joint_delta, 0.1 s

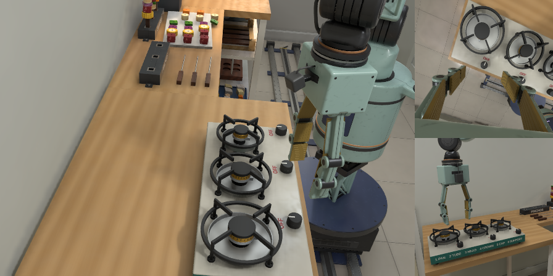R joints -24 38 78 0 64 52, 830 362 215, 0 0 -100, -46 -89 0, 100. Torso joints 28. Base. Camera 1414 718 743, -54 -61 -59, -78 62 7

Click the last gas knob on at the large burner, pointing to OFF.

R500499490500514500500 B500500500
